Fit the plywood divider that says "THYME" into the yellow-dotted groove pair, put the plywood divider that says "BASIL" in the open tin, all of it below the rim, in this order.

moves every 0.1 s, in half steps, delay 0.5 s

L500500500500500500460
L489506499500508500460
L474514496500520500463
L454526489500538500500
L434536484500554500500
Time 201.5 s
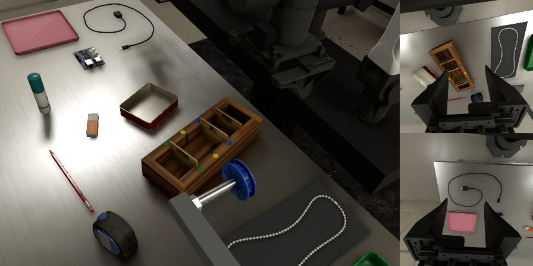C547 R459589508500600501550501414075 L543588370500600501551501414075

L420546479500566500500
L413552475500572500500
L413552473500572498500
L415552472500572498500
L416552472500572498500
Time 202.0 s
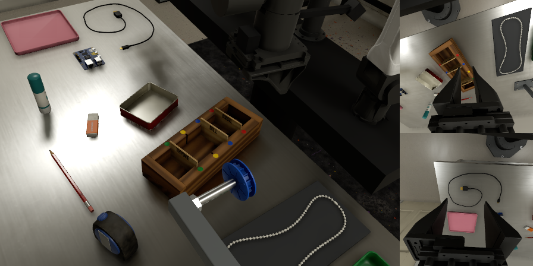C547 R459589508500600501550501414075 L538591369500600501536501407025

L416552472500572500500
L422554476500568500500
L433554482500560498500
L448548489500546498500
L463540491500532500500
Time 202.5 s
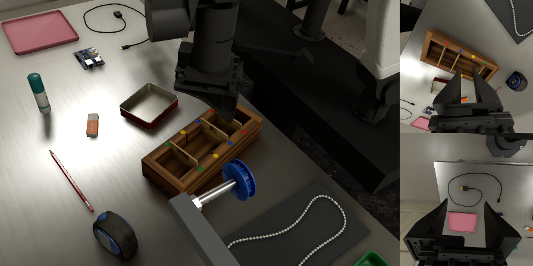C547 R459589508500600501550501414075 L518603363502600501480501402025

L476528494500520500500
hold
hold
hold
L498514499499500502500
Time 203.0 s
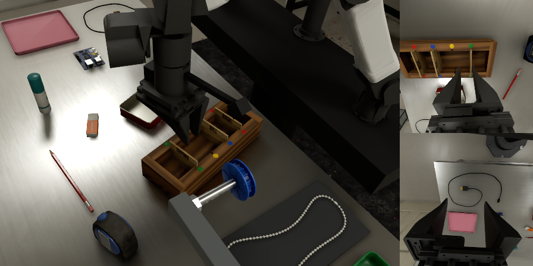C547 R459589508500600501550501414075 L503614359503600500437502422025

L498528500499498502500
L500536500499498502500
L500538500
L500532498
L500522498
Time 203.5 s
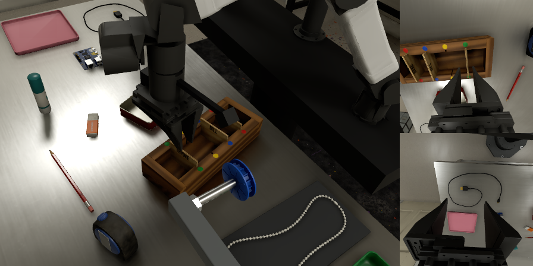C547 R459589508500600501550501414075 L501617359503600500433502426025

L500512500
hold
hold
L500504498500500500475
hold
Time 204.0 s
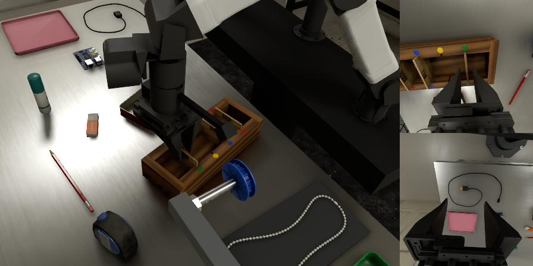C547 R459589508500600501550501414075 L501624359501600500434501425025

hold
hold
hold
hold
L500492502
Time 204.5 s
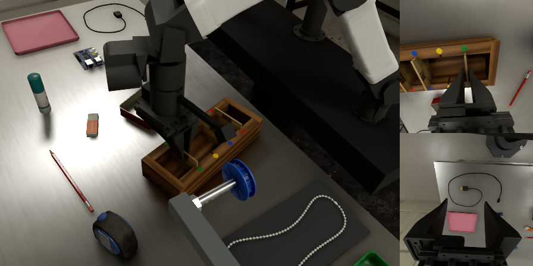C547 R459589508500600501550501414075 L501625358501600500434501425003

L499482502
L498472500
L500466500
L500460500
L500456502
L504454507
L512458515502500500500
L521472528
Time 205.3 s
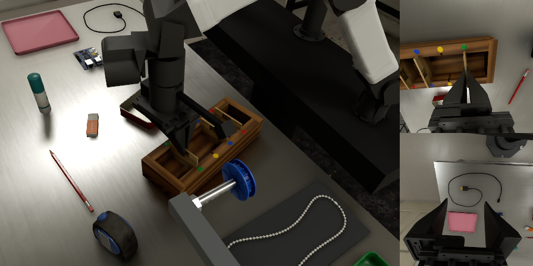C547 R459589508500600501550501414075 L501622359502600500433501425002

L530486536
L532502535
L528512528
L517516516
L508516506
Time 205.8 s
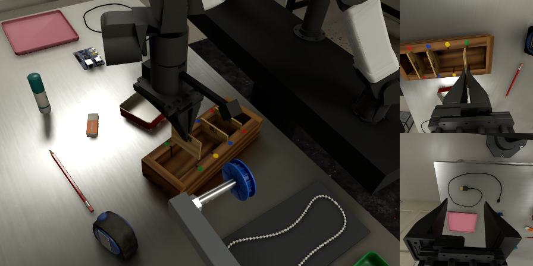C547 R459589508500600501550501414075 L502613360502600500433501426002

hold
L500504502
hold
hold
L499500502500498500500
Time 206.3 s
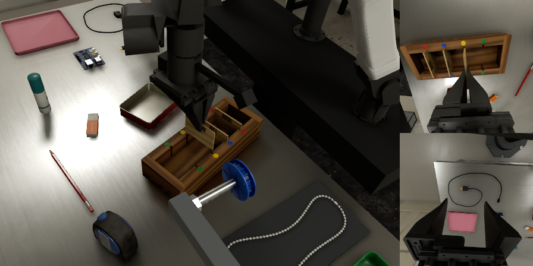C547 R459589508500600501550501414075 L508615366502600500433502426002

L499502504
hold
hold
hold
L500504502
L500506502
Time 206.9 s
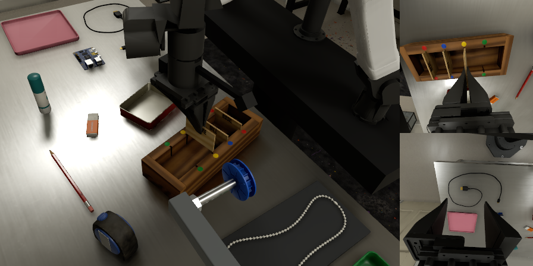C547 R459589508500600501550501414075 L508616366502600500433502425002

L500508502
L499508502
hold
L500504500
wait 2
L500506498500498500500
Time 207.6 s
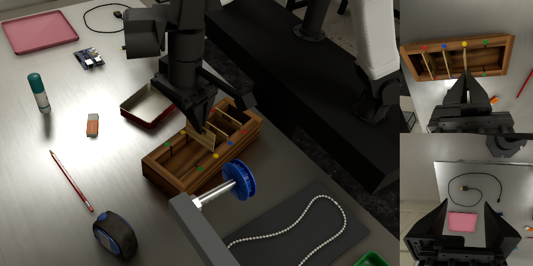C547 R459589508500600501550501414075 L508616367502600500433502425002

L500508498
L500508498
L500508498
L500510500
L500512500
